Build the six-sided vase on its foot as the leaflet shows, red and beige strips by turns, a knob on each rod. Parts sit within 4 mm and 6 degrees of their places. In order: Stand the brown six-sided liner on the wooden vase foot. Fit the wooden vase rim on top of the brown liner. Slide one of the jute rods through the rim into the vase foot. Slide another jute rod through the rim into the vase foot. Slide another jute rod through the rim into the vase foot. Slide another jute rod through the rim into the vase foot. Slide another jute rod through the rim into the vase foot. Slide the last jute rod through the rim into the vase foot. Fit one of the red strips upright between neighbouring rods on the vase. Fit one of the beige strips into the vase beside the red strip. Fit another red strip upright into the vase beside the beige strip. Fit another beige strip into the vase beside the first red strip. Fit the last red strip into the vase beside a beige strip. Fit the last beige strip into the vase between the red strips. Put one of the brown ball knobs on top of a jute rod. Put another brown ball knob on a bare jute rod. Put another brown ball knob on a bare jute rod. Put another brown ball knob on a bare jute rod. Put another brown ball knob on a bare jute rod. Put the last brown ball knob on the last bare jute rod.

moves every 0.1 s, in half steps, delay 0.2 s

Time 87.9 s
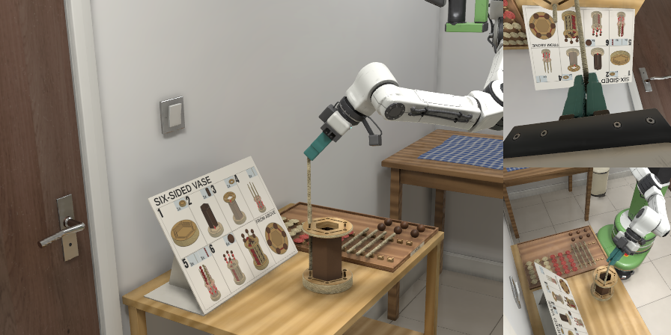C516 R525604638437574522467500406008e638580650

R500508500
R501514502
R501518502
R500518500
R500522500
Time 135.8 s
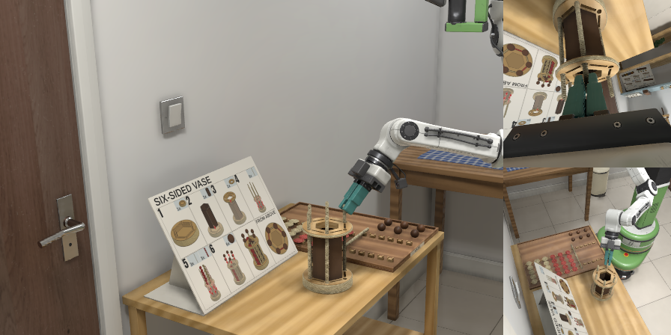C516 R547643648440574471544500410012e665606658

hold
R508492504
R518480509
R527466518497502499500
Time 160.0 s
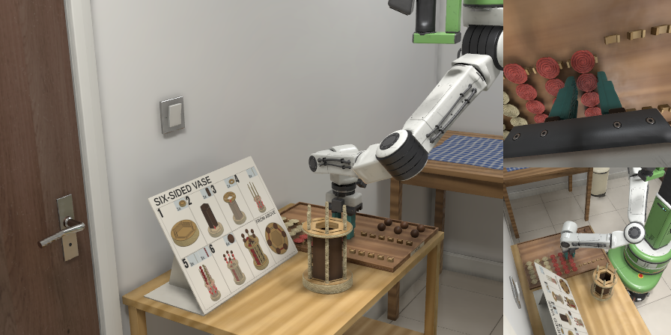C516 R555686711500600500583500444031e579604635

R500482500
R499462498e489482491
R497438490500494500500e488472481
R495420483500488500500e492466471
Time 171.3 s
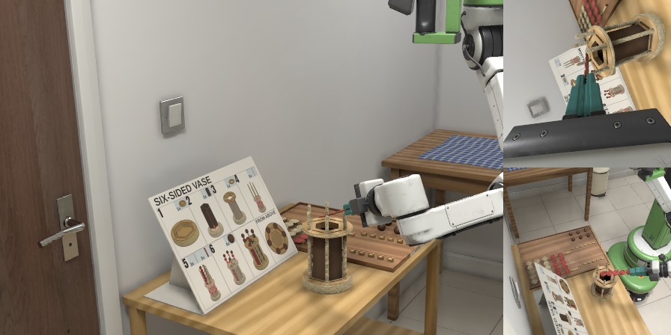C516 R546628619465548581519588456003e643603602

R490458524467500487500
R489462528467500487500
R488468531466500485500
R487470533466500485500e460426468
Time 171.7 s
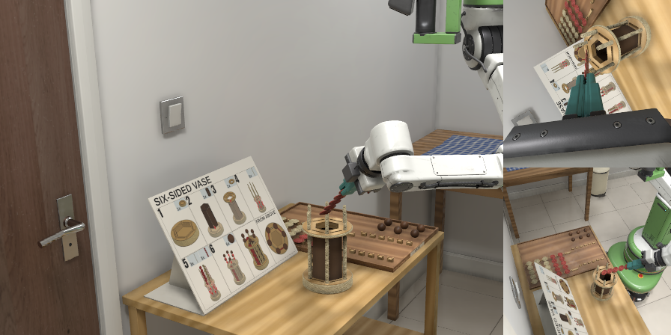C516 R544619624471570566528572436003e641591594

R485472534467500487500e452424472
R485476535466500485500
R486480537466500485500
R484480538466500485500
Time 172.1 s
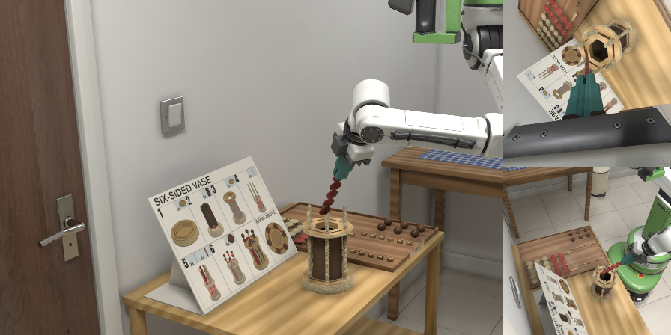C516 R541613631480587546535550421003e630575588

R483486540466500485500
R480492547465500485500
R479500550467500487500
R479506550472500489500
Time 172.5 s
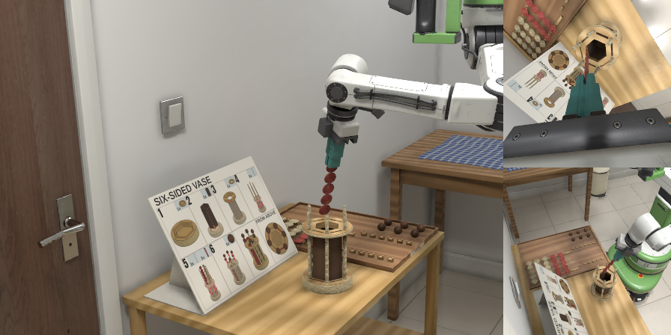C516 R537610640491597522539524411003e612561589

R483510542479500492500e425464530
R489508528486500494500e448474523
R494504516493500496500e471488515
R496502509e486498508
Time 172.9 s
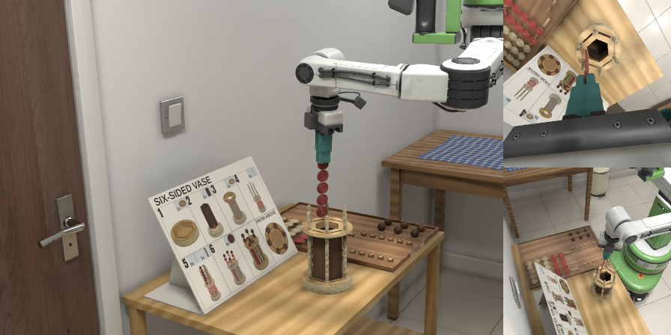C516 R534611648498600504540505409002e599555593

R497500505498500501500e493498504
Re495500504
hold
R500500500
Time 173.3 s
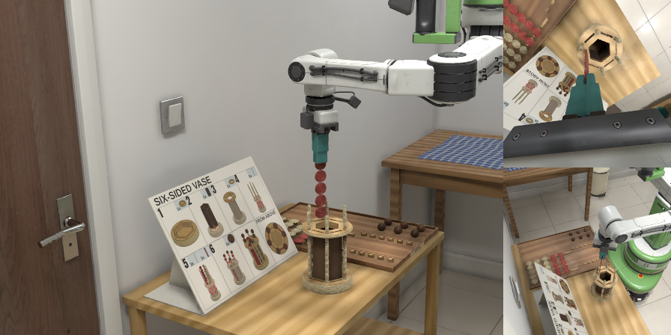C516 R533611651500600500540500408002e594553596

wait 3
R501500502
R498500507
R497502511
R495502510
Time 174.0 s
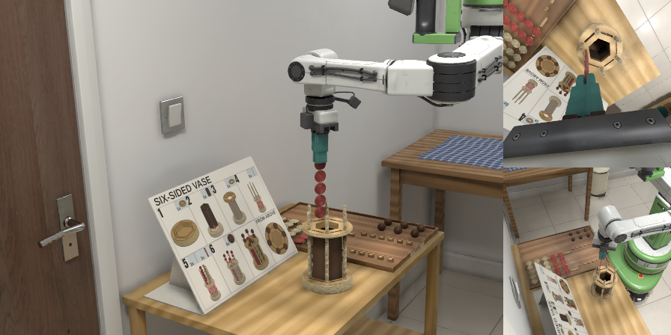C516 R532612651499600500540500408002e594553596

R497506505
R499510502
R501510502
R501510502
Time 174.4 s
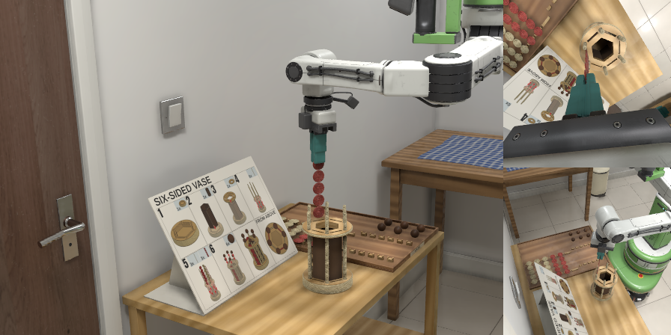C516 R532613653499600500540500408002e593554597

R500510500
R500508500
hold
R502500499
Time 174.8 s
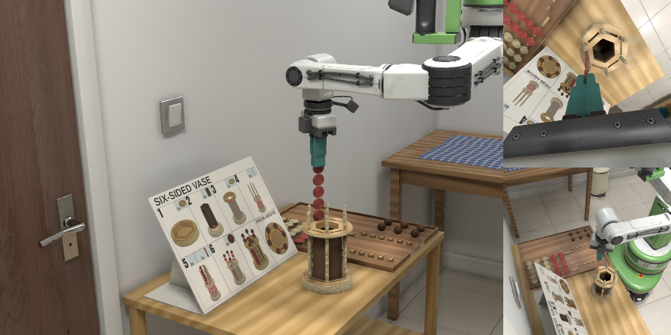C516 R531615653499600500540501408002e593556597

hold
hold
R500510500
R500524500
R500544500
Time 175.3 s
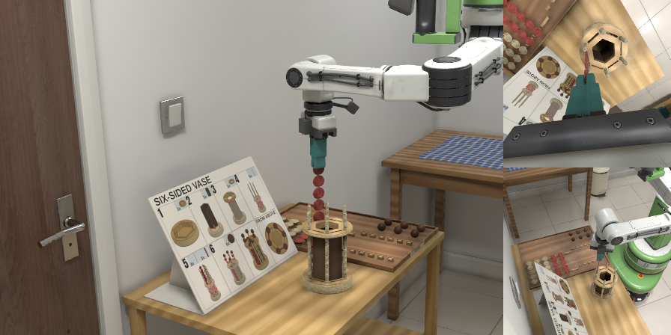C516 R532615653499600500540501408002e593556597

R500560500
R500572500e502536506
R500576500e502534506
R501572502
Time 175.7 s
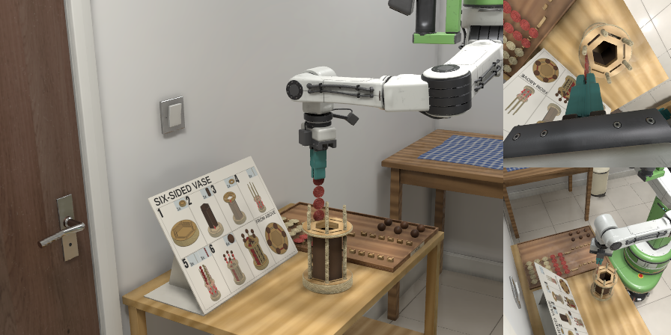C516 R532626653500600500540501408002e593563598

R498566501
R500550500
R500532500
R500516500
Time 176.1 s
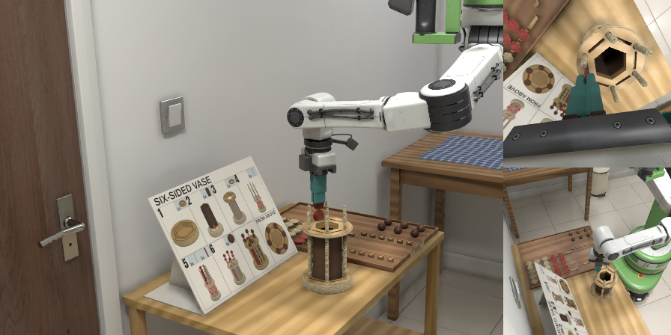C516 R531640653500600500540500408002e593569599

R500506500
hold
hold
hold
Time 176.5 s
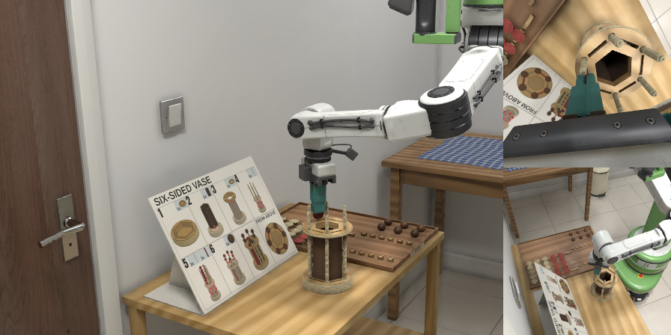C516 R531645653499600500540500408002e593572600

R501502502
R502504501
R502508499
R502510499
R500510500
R500510500
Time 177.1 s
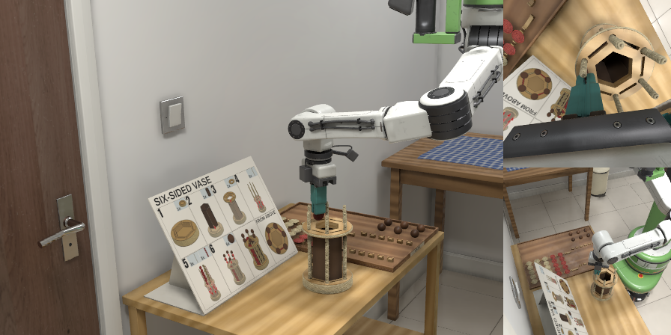C516 R532646653499600500540500408002e594573600

R500510500
R500512500
R500510500
R500506500
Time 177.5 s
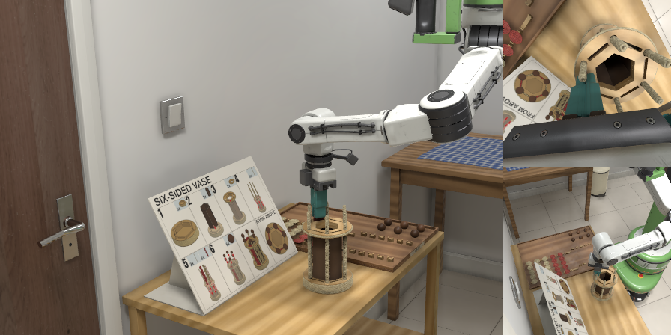C516 R532648653499600500540500408002e594574600

hold
hold
hold
R502500501500500500513
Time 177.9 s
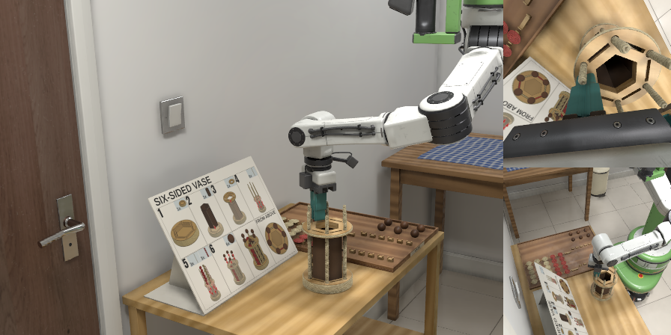C516 R532650653499600500540500408002e594575600

hold
R500500500
hold
hold
hold
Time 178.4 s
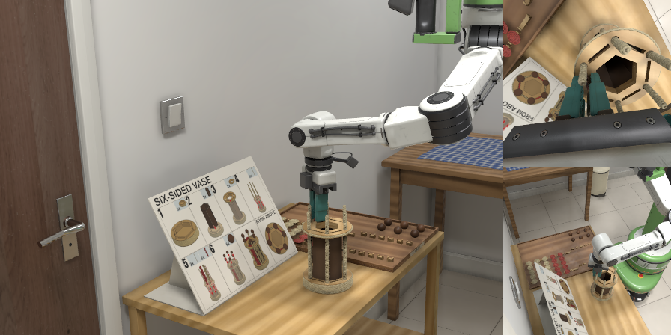C516 R532650653499600500540500408015e594575600

R500492500
R500474500
R500452500e499468490
R500428500e497456488
R501424516500498500522e488458495
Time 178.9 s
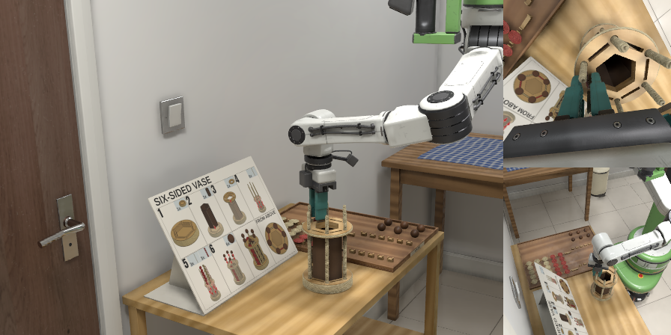C516 R532646653499600500540500408015e594572600

R502442549500492500500
R502466580500486500500
R504488599500484500500
R509506604499482498500e440512551
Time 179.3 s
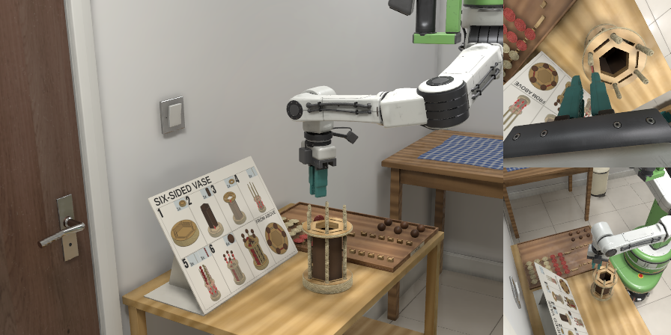C516 R532633660499600500544501410019e588566602

R515518604500480500500e445518553
R524528597500480500500e455530553
R530540591502482499500e463538552
R525550586502482499500
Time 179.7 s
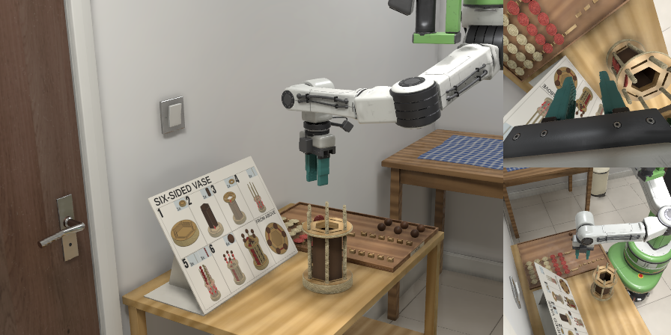C516 R533634679499600500554500416037e578569610

R509558583500482500500
R493562583500482500500
R480562583500482500500
R471560581500482500500e467536582
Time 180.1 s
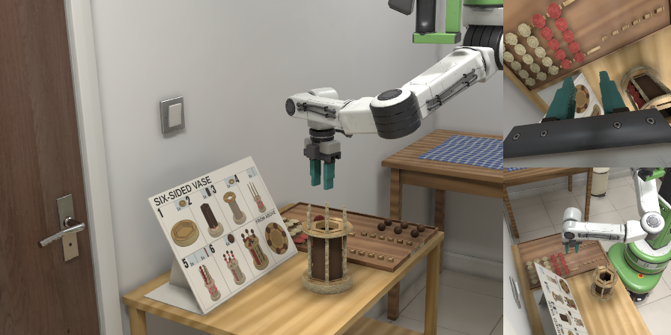C516 R538646700500600500567500425037e569580627

R467560580501482502500e472532583
R466562578501482502500e476530584
R470566575502484501500
R471568567502486501500
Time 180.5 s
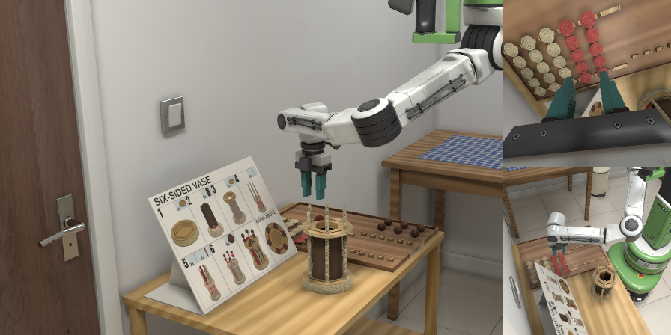C516 R532657715500600499575499434037e564586640

R479566550500490500500
R485558534501492502500
R490544515
R495526506
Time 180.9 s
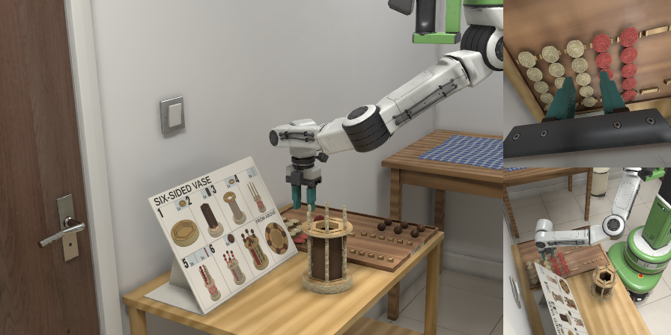C516 R527674730501600499582499443037e562595660

R498510501
hold
hold
hold
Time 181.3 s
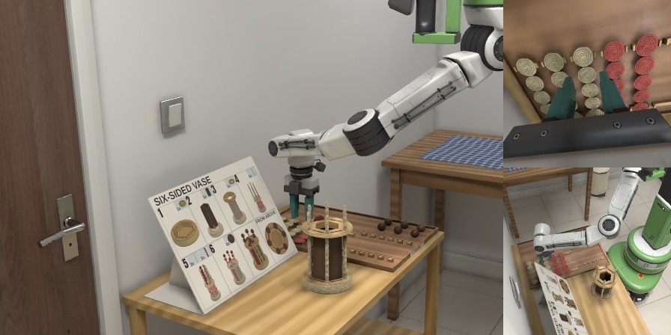C516 R526679732500600500583500444037e563596661

hold
R500510500e497498505
R498520499
R498526499
R500526500
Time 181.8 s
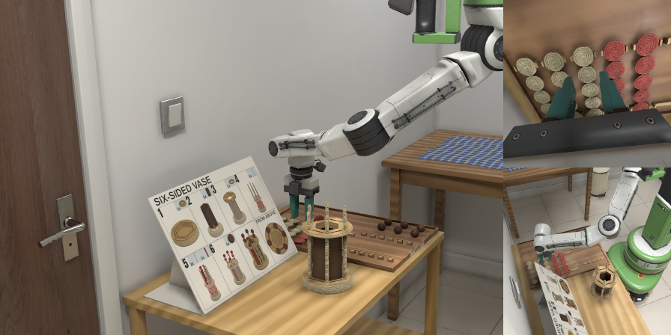C516 R526680732500600500583500444037e562596662

R500522500
R500516500
R500508500
hold
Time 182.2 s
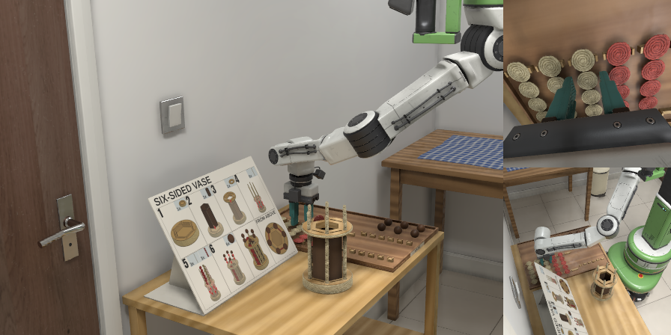C516 R525685732500600500583500444037e564599663

hold
R500500500500500500497
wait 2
R502498499
hold
R500500500500500500497
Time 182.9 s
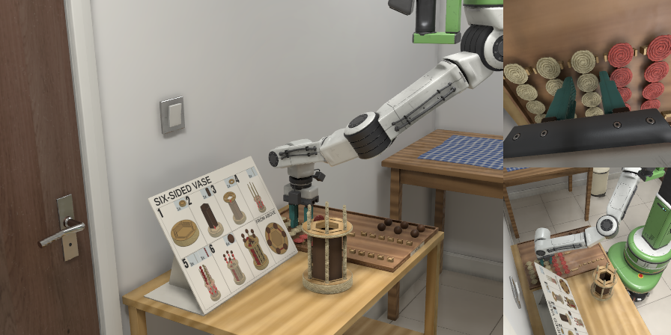C516 R525686732500600500583500444037e564599664

hold
R500500500500500500497
hold
hold
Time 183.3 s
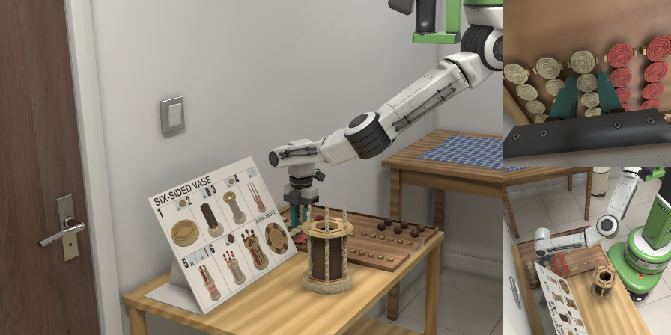C516 R525686732500600500583500444031e564599664

R500496500
R500482500
R501462498
R509442487500494500500e491476467
R520426476500490500500e494472450
R532422460500484500500e503474432
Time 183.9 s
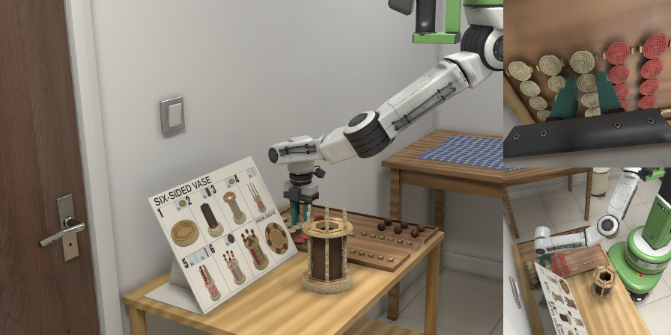C516 R526681731499600500583501444031e563596660

R543426446499478498500e513480421
R549428438499474498500e520482419
R551428438499472498500e525484420
R551428438499472498500e528484425
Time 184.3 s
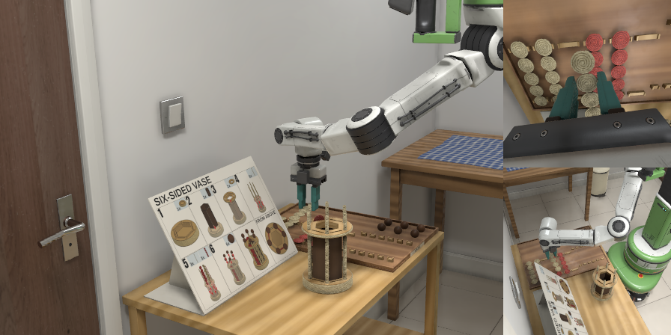C516 R533665722499600500590501456031e565591644

R551430438499474498500e529482429
R550428436499474498500e532478430
R548430434499474498500e535478434
R543430433499472498500e537478435
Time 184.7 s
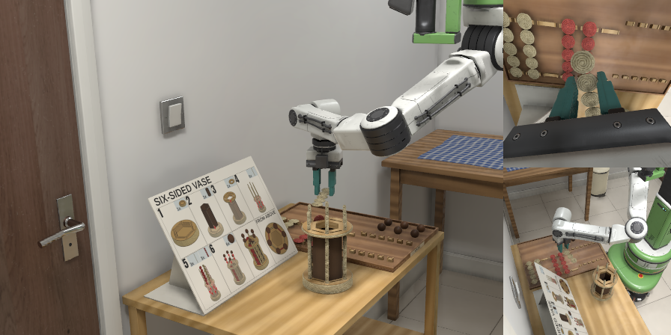C516 R542651710500600501596501472031e570589632

R533434428500472500500
R511450416498472501500
R487468406499472498500
R473484400499474498500e558482442
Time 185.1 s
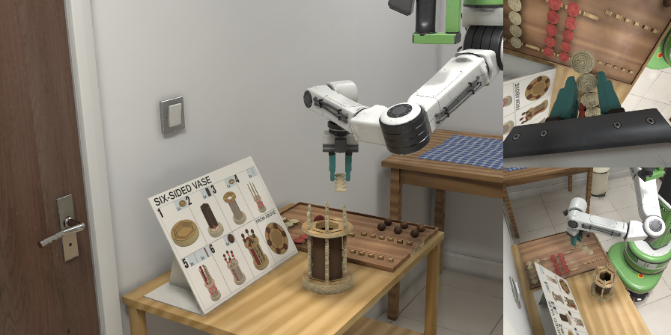C516 R552635694499600501600501494031e581583614

R471492398499474498500e558482448
R471496398500474500500e558484454
R471500398500474500500
R471500398498474501500
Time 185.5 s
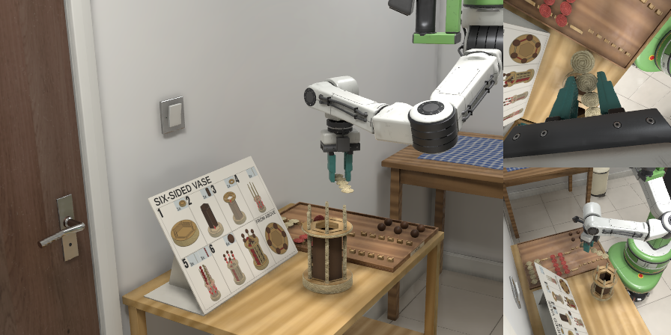C516 R546632672500600501599500514031e594580602

R471500400498474501500
R476504409500476500500e536490479
R480508424500480500500
R486512450500488500500
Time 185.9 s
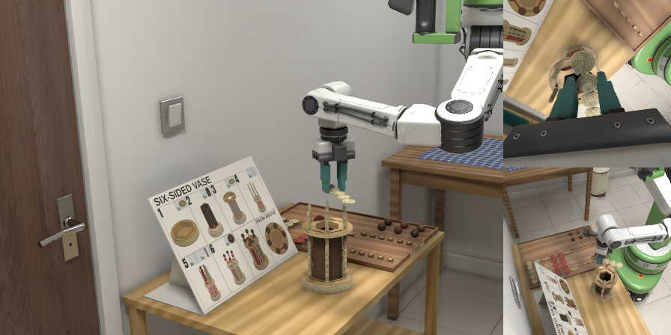C516 R540632651500600500595500532031e604578596

R492514471500494500500
R496510487
R499504496498498501500
hold
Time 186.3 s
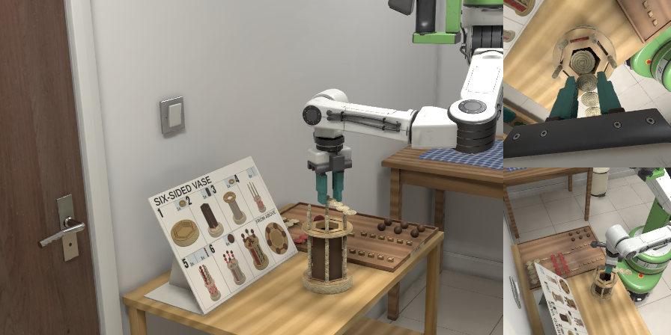C516 R537635641500600501592499540031e607579595

hold
R500498500
hold
R500502500
R498514501
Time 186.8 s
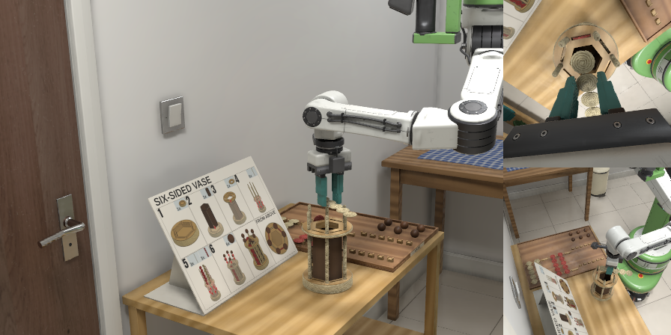C516 R537635641500600500591500541031e606579596

R498528501
R500542500
R500550500e506520507
R500546500e504516505
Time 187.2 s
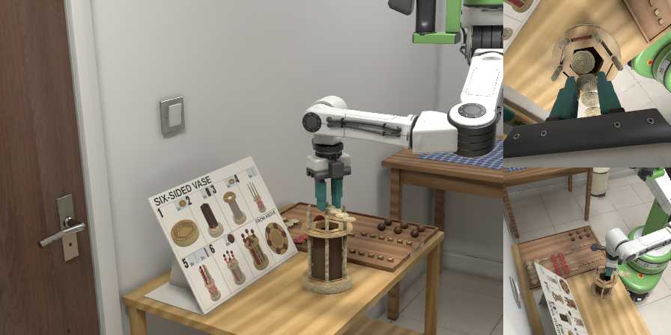C516 R537641641500600500591500541031e607582597

R500536500
R500524500
R500516500500502500507
R502508499
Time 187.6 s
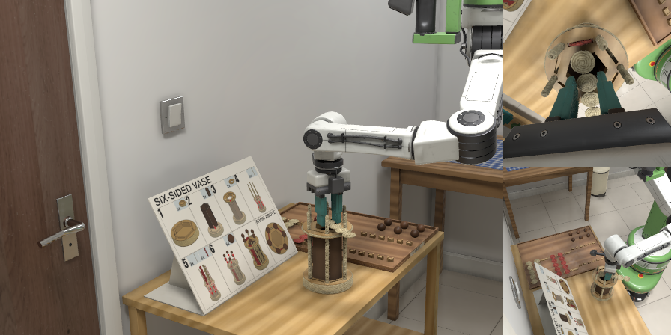C516 R537649641500600500591500540031e607585598

R502502499500500500500
hold
R500496500
R500480500
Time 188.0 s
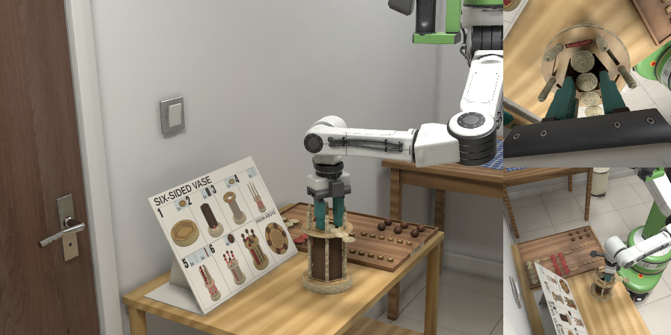C516 R537650641500600500592500540038e608586598

R500460500
R500434500
R500420500501502502497e497460484
R504438493505512509500e521468479
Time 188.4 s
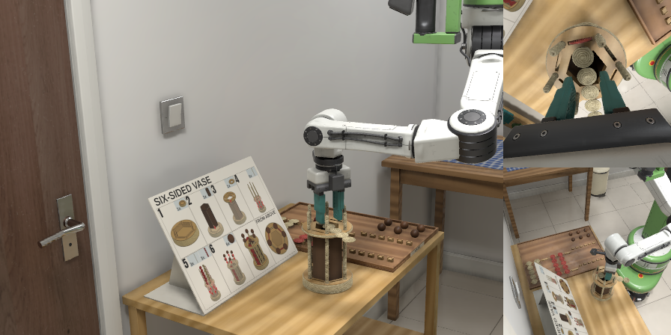C516 R537644641500600500592500540038e607584597

R510468483507522517500
R510490478509528523500
R510498478509528523497
R510502478509528523500
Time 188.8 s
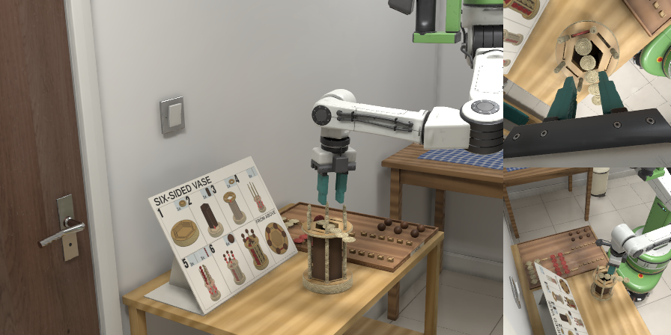C516 R538633638489599505596509527035e615579593

R510502476509528523497
R508502479510530522500
R508500479510530522497
R510500478509528524500
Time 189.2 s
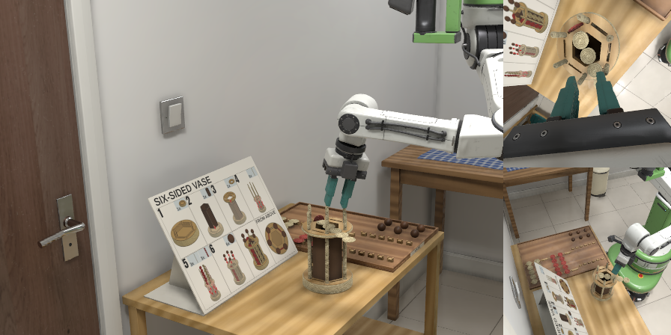C516 R540634633475596515597524507029e630584591

R512502478509528524497e565522508
R510502478509528523500
R508502477509530523497
R510502478509530523500
